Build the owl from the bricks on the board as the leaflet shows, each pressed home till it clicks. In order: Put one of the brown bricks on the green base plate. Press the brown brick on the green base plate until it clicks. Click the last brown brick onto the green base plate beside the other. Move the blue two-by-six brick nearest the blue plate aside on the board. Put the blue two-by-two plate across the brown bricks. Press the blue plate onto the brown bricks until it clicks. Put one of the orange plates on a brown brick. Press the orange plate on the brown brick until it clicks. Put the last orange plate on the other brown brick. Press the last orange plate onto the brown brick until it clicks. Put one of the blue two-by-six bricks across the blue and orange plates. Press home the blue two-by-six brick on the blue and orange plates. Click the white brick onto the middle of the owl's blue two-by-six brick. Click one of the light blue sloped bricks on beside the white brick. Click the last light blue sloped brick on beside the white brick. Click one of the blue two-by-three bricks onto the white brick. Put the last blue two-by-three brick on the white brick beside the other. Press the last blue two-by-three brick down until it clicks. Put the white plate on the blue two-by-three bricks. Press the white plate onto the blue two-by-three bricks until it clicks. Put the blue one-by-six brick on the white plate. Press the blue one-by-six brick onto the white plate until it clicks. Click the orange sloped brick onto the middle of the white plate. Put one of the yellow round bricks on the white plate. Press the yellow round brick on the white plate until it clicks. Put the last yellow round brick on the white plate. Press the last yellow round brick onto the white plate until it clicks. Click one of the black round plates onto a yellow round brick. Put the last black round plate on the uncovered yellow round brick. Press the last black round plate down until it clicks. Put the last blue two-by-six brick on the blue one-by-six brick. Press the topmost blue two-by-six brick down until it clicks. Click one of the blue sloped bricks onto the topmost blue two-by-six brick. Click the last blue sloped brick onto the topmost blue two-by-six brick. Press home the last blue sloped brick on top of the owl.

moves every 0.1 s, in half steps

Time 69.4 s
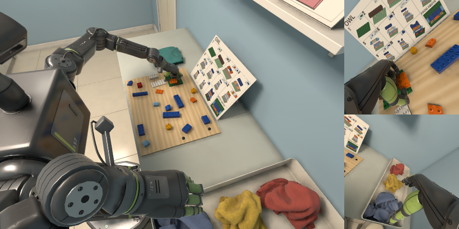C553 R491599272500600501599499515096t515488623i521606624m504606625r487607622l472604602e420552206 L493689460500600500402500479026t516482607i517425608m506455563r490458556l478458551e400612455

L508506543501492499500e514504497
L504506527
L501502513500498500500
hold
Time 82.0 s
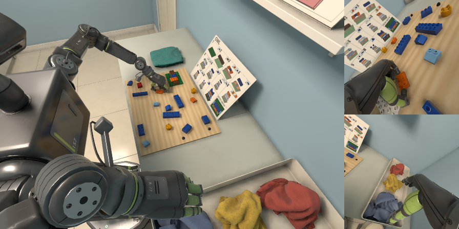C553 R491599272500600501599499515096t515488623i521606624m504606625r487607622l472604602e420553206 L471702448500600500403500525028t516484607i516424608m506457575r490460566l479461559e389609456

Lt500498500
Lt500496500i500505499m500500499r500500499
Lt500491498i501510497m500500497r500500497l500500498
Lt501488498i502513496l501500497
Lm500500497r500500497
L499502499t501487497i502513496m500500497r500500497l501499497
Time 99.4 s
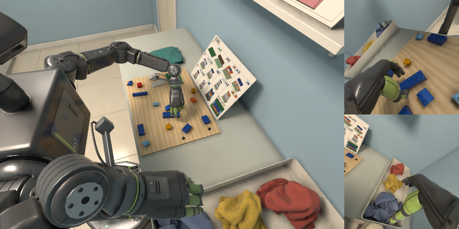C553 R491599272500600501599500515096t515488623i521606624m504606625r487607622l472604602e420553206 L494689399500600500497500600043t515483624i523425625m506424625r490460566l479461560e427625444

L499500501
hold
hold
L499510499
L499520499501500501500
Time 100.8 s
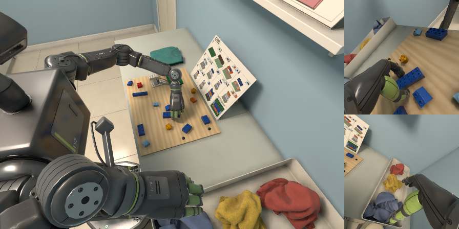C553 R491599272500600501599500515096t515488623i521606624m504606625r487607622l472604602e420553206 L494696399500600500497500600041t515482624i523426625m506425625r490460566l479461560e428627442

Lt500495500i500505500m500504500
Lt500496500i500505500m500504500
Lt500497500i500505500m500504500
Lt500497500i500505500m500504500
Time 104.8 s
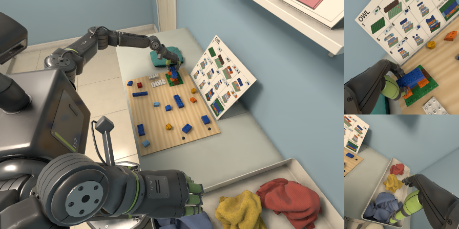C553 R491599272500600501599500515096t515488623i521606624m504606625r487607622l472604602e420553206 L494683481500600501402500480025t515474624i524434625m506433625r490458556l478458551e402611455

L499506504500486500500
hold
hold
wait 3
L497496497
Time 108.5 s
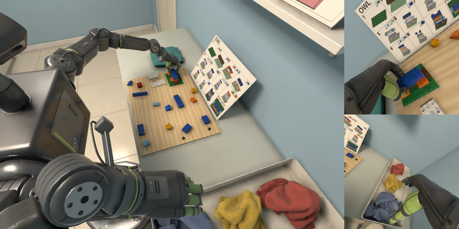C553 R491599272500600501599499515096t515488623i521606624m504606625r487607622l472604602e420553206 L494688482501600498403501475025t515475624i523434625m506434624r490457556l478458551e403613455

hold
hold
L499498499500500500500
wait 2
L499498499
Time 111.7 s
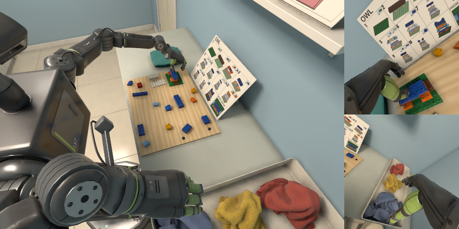C553 R491599272500600501599499515096t515488623i521606624m504606625r487607622l472604602e420553206 L501681479500600500404500473041t515481624i524425625m506425625r490460566l478461560e408613454

L500498494
L502498482
L503500472501502499500
L500500480
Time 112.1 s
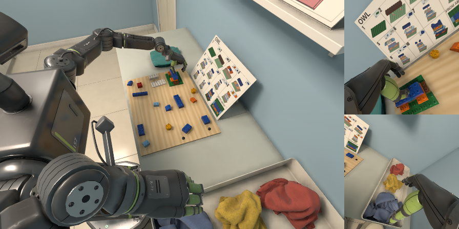C553 R491599272500600501599500515096t515488623i521606624m504606625r487607622l472604602e420553206 L502682476500600500403500474041t515481624i524425625m506425625r490460566l478461560e408613454

hold
L499502499
L500506497
L500506497
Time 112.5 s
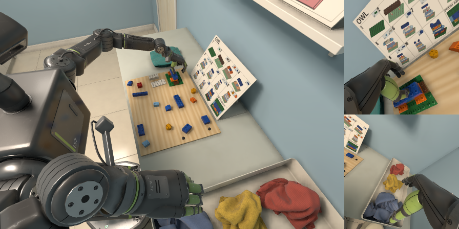C553 R491599272500600501599500515096t515488623i521606624m504606625r487607622l472604602e420553206 L502683475500600500403500474041t515481624i524425625m506425625r490460566l478461560e408613454

L499508499
L497512500
L496520499
L496526499t500500501
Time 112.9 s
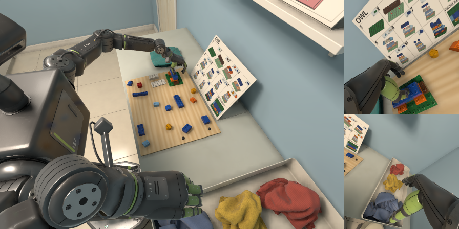C553 R491599272501600501599499515096t515488623i521606624m504606625r487607622l472604602e420553206 L502684475501600500404501474041t515481624i524425625m506425625r490460566l478461560e409614453

L496532499
L497536500
L497542500
L494550500
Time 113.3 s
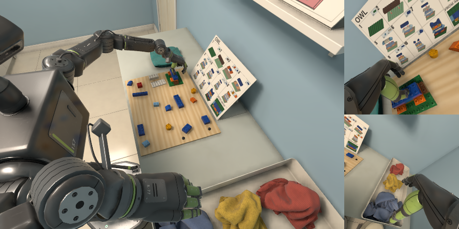C553 R490599271501600501599499515096t515488623i521606624m504606625r487607622l472604602e420553206 L503684475501600500404501473041t514482624i524425625m506425625r490460566l478461560e410615453

L494554500
L496556501
L496550501
L493530501
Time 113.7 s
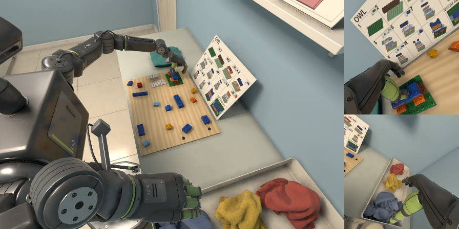C553 R490599271501600501599499515096t515488623i521606624m504606625r487607622l472604602e420552207 L503685475500600499404500473041t514482624i524425625m506425625r490460566l478461560e411615453

L493512501t502499502
L496504501t502501502
L496498501
L496490499
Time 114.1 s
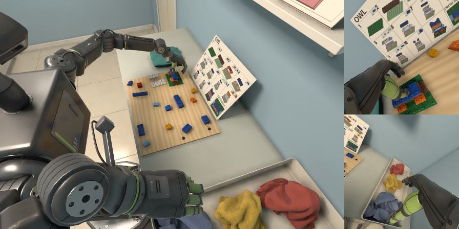C553 R491599272500600501599500515096t515488623i521606624m504606625r487607622l472604602e420553206 L502684475499600500403499474040t516480625i524425625m506425625r490460566l478461560e409614453

L497482500
L499484499t500501499
L499492499
hold
hold
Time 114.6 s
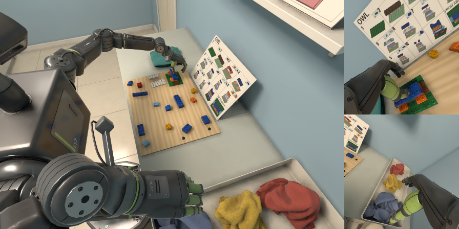C553 R491599272500600501599500515096t515488623i521606624m504606625r487607622l472604602e420553206 L502682475500600500403500474041t516482625i524425625m506425625r490460566l478461560e408614454

L496496513
L492494527
L494494520
L496498504
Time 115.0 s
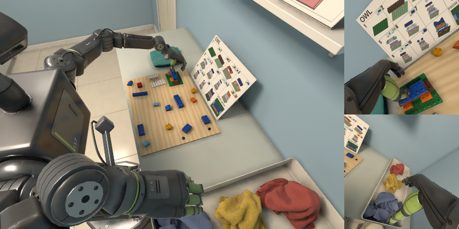C553 R491599272500600501599500515096t515488623i521606624m504606625r487607622l472604602e420553206 L502682479500600500403500474041t516482625i524425625m506425625r490460566l478461560e408614454

L499502499
L499504499500500500500
L499506499
L499508499
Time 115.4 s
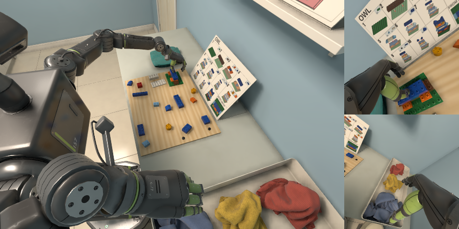C553 R491599272500600501599500515096t515488623i521606624m504606625r487607622l472604602e420553206 L501683479500600500403500474041t516482625i524425625m506425625r490460566l478461560e408614454

L499512499e504496499
L497518497e507500499
L497522497t499499500
L496530499
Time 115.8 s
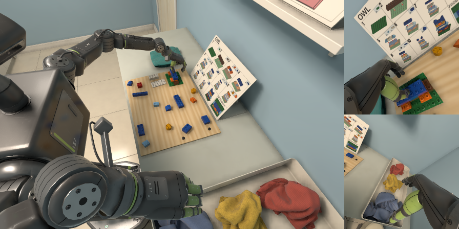C553 R490599272501600501599499515096t515488623i521606624m504606625r487607622l472604602e420553206 L502684479501600500404501474042t515482624i524425625m506425625r490460566l478461560e409614453

L497536500t500498500
L497544500
L497550500
L494556500
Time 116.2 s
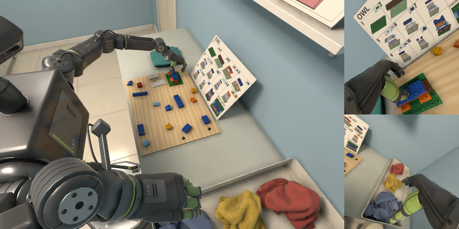C553 R490599271501600501599499515096t515488623i521606624m504606625r487607622l472604602e420553206 L502685479501600499404500473043t514483624i524425625m506425625r490460566l478461560e411615453

L494558500t502496501
L494554500
L494534500
L496512501t503496502
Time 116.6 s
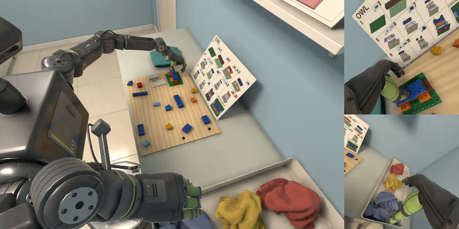C553 R490599271501600501599499515096t515488623i521606624m504606625r487607622l472604602e420552207 L502685479499600499404499474041t514481624i524425625m506425625r490460566l478461560e411615453

L497504503
L497498500
L497490497
L499482496
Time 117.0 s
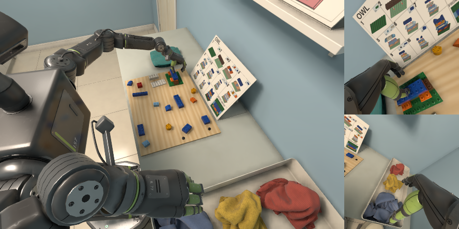C553 R491599272500600501599500515096t515488623i521606624m504606625r487607622l472604602e420553206 L501684479499600500403499474039t516480625i524425625m506425625r490460566l478461560e409614453

L499482499t499500499
Lt499502499
hold
hold
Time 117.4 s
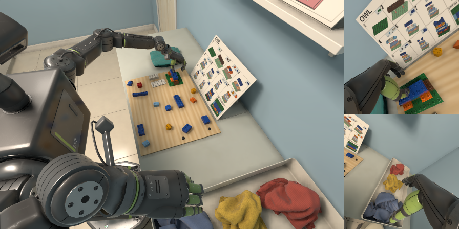C553 R491599272500600501599500515096t515488623i521606624m504606625r487607622l472604602e420553206 L502682479500600500403500474040t516481625i524425625m506425625r490460566l478461560e408613454

L496490499500496500500t499502500i500499500m500499500
L493482498500492500500
L484482498500482500500
L477488497500470500500
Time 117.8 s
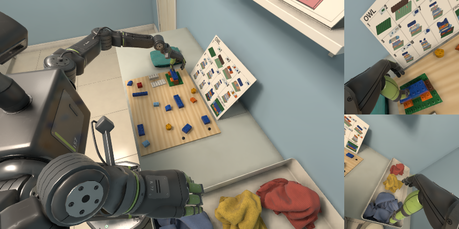C553 R491599272500600501599500515096t515488623i521606624m504606625r487607622l472604602e420553206 L501680479500600500405500469043t515482625i524424625m506424625r490460566l478461560e406612454

L472492499500466500500
L469494499500464500500
L463498499500462500500
L459500501500462500500
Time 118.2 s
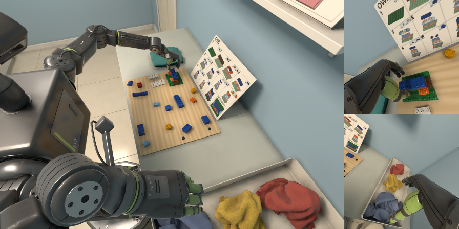C553 R491599272500600501599500515096t515488623i521606624m504606625r487607622l472604602e420553206 L493679480500600500418500443043t515482625i524424625m506424625r490460566l478461560e400609456

L456500501499464501500
L453500500499464501500
L450502500500464500500
L450504500500464500500
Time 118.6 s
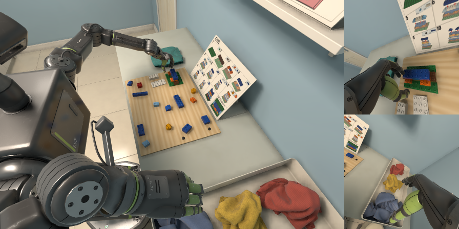C553 R491599272500600501599500515096t515488623i521606624m504606625r487607622l472604602e420553206 L483680480500600500437500422043t515482625i524424625m506424625r490460566l478461560e394607456

L450506500500462500500
L452508499500462500500
L456508501500464500500
L458510499499464501500
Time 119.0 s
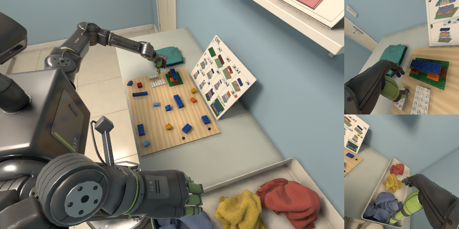C553 R491599272500600501599499515096t515488623i521606624m504606625r487607622l472604602e420553206 L473682480501600500461500408043t515482625i524424625m506424625r490460566l478461560e391606457

L459510501499464501500
L463508499500464500500
L467510501500464500500
L472510499499464501500
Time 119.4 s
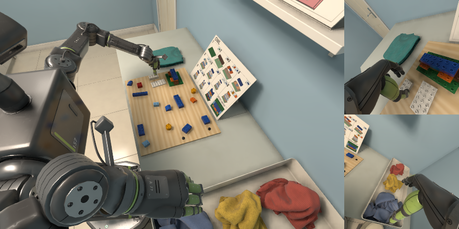C553 R491599272500600501599499515096t515488623i521606624m504606625r487607622l472604602e420553206 L465684481501600500488500401043t515482625i524424625m506424625r490460566l478461560e390606457

L477510500499464501500
L482510498501464501500
L484510498501464501500
L489510500500466500500e524506499
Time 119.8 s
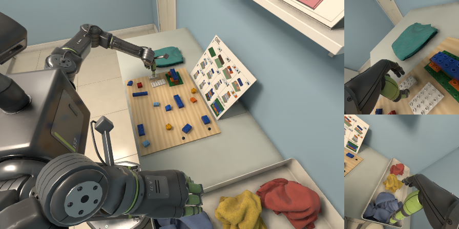C553 R491599272500600501599499515096t515488623i521606624m504606625r487607622l472604602e420553206 L460687481500600500516500401043t515482625i524424625m506424625r490460566l478461560e394609456

L493508498500472500500
L496504499500480500500
hold
L499500499
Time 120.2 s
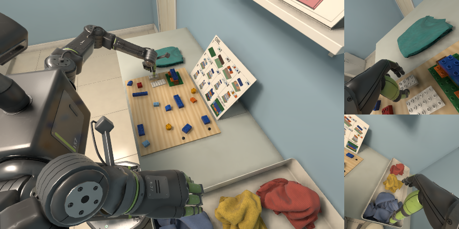C553 R491599272500600501599499515096t515488623i521606624m504606625r487607622l472604602e420553206 L460689481501600500531500405043t515482625i524424625m506424625r490460566l478461560e397610456

hold
L499498499500500500500
L499500499
L499508501
L499518501
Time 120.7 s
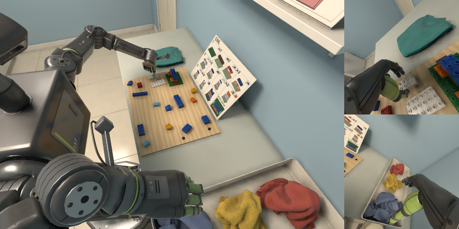C553 R491599272500600501599499515096t515488623i521606624m504606625r487607622l472604602e420553206 L459690481500600500531500405043t515482625i524424625m506424625r490460566l478461560e397610456

L497522500
L499522499
L499516499
L499510499
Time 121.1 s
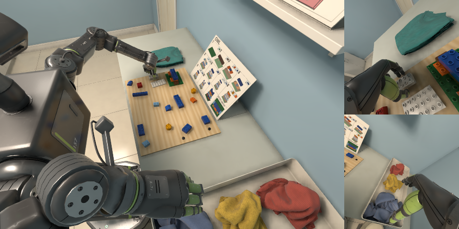C553 R491599272500600501599499515096t515488623i521606624m504606625r487607622l472604602e420553206 L459695481500600500531500405043t515482625i524424625m506424625r490460566l478461560e399612456

hold
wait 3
L500498500
L501498499
hold
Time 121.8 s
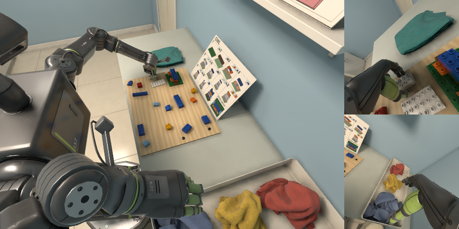C553 R491599272500600501599499515096t515488623i521606624m504606625r487607622l472604602e420553206 L459696481500600500531500405043t515482625i524424625m506424625r490460566l478461560e399612455

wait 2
Lt500494500i500505500m500504500
hold
Lt500495500i500505500m500504500
Lt500495500i500505500m500504500
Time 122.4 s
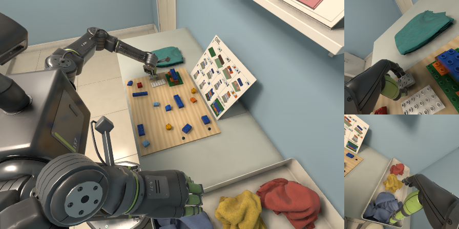C553 R491599272500600501599499515096t515488623i521606624m504606625r487607622l472604602e420553206 L459696481500600500531500405033t515477625i524429625m506428625r490460566l478461560e399612455

Lt500496500i500505500m500504500
Lt500495500i500505500m500504500
Lt500499499i500501499m500499500
Lt501487496i499506498m500504498r500500499l501500499
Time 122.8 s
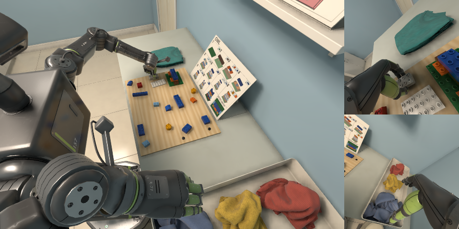C553 R491599272500600501599499515096t515488623i521606624m504606625r487607622l472604602e420553206 L459696481500600500531500405029t515475625i524432626m506431625r490460566l478461560e399612455

Lt502475492i498512497m500510496r500500497l501500497
Lt504468488i498516495m499515494
L500490500i498517495r500500497l501500497
L500478500500502500500r500500497
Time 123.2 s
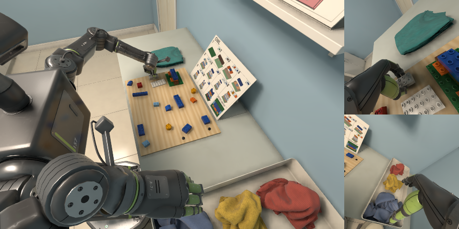C553 R491599272500600501599499515096t515488623i521606624m504606625r487607622l472604602e420553206 L460695481500600500531500405025t515473624i523432625m506432624r490460563l479460557e399612455

L501470499500510500500l500500498
L503470497500520500500r500500497l500500498
L509472497500528500500
L514472497500534500500r500499497l500499498
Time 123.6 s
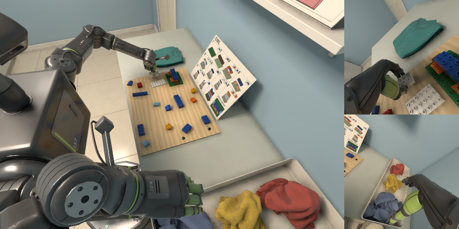C553 R491599272500600501599499515096t515488623i521606624m504606625r487607622l472604602e420553206 L461689481500600500518500402025t515472624i523432625m505432624r490460560l479460554e395609456

L521472496500538500500
L527470496501538499500
L533472494501536499500t503470489r500499498l500499498
L537474495500536500500
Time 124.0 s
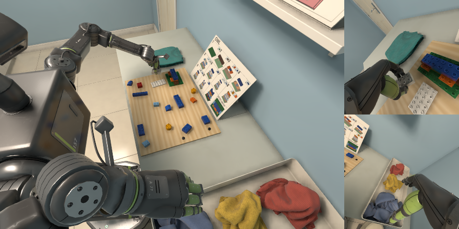C553 R491599272500600501599499515096t515488623i521606624m504606625r487607622l472604602e420553206 L467684481500600500489500401025t515472624i523432625m505432624r490459557l478459552e392607457

L540476495500538500500
L541478494500538500500m500514495r499498499
L543482492500536500500
L543484492500536497500
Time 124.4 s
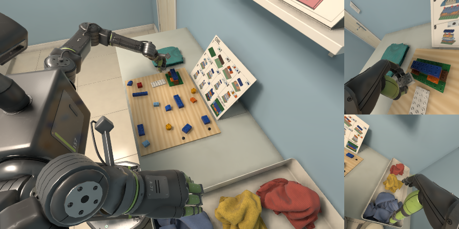C553 R491599272500600501599499515096t515488623i521606624m504606625r487607622l472604602e420553206 L476679480499600500462500408025t515473624i523432625m506432625r490457556l478458551e393607457

L541486494500538497500
L540488495500538500500
L538490494500536500500
L535492494501536499500
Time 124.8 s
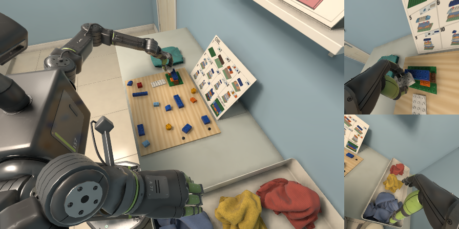C553 R491599272500600501599499515096t515488623i521606624m504606625r487607622l472604602e420553206 L485677479500600500437499422025t515473624i523432625m506432625r490457556l478458551e396608456

L531496495501536499500
L527498493500538500500
L523500495500538500500
L520502498501536499500
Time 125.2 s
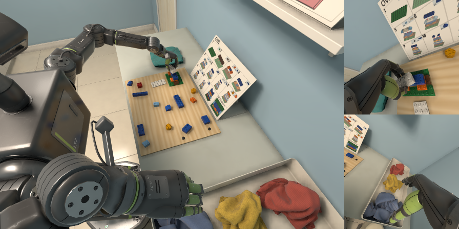C553 R491599272500600501599499515096t515488623i521606624m504606625r487607622l472604602e420553206 L492677478500600500418499443025t515472624i523432625m506432625r490457556l478458551e398609456

L517504498500538497500
L511506497499538499500
L506506497500532500500
L503506497501524501500e513498499
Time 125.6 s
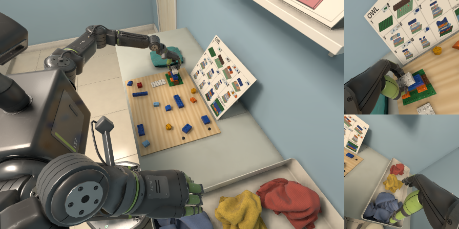C553 R491599272500600501599499515096t515488623i521606624m504606625r487607622l472604602e420553206 L495679478500600499406500467025t515472624i523432625m506432625r490457556l478458551e400610456

L500504497501516499500
hold
hold
hold
L499496499
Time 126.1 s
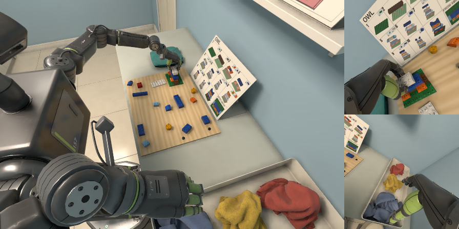C553 R491599272500600501599500515096t515488623i521606624m504606625r487607622l472604602e420553206 L495680478501600500403500474025t515472624i523432625m506432625r490457556l478458551e401609456

hold
L497498497
L496500496
L494502497500498500500
L494504497
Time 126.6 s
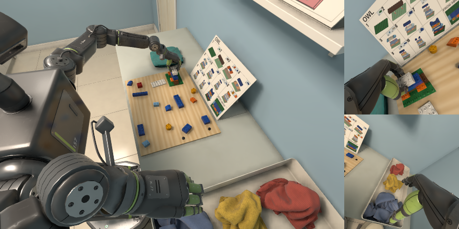C553 R491599272500600501599500515096t515488623i521606624m504606625r487607622l472604602e420553206 L495681477501600500404501474025t515472624i523432625m506432625r490457556l478458551e401609456

L494504497
L497502497
hold
hold
